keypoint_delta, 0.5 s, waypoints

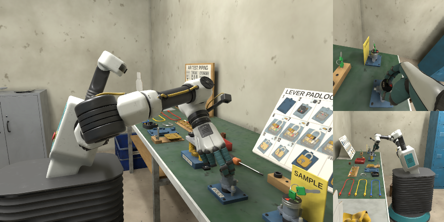R 164 286 612, 38 93 -3, -1 -2 -100, 32, tips 15 22 124, 24 68 125, 6 69 125, -10 43 56, -22 42 51. Base. Camera 365, 0 19 98, 100 2 0

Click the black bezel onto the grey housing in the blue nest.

R515498500477508485478509515t501512498i499493498m500496499r500500500l500500500 B500500500
